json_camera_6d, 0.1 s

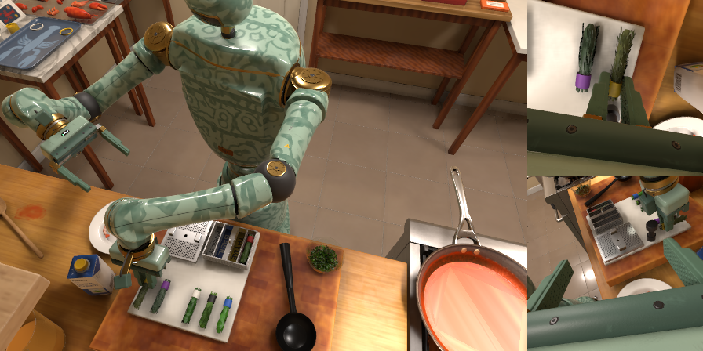R -360 -17 741, 77 63 11, -49 69 -53, 110. L -265 240 741, -8 76 64, -96 -23 15, 15. Base. Camera 1740, 1 -61 -79
{"right": {"position": [-0.360, -0.017, 0.741], "rotation": [0.404, -0.353, -0.844, -0.494, 0.693, -0.526], "gripper": 0.110}, "left": {"position": [-0.265, 0.240, 0.741], "rotation": [-0.256, 0.609, -0.751, -0.963, -0.225, 0.146], "gripper": 0.015}, "base": [0.000, 0.000, 0.000]}

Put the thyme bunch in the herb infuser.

{"right": {"position": [-0.360, -0.018, 0.741], "rotation": [0.404, -0.353, -0.844, -0.494, 0.692, -0.526], "gripper": 0.110}, "left": {"position": [-0.263, 0.220, 0.712], "rotation": [-0.256, 0.610, -0.750, -0.964, -0.224, 0.147], "gripper": 0.012}, "base": [0.000, 0.000, 0.000]}
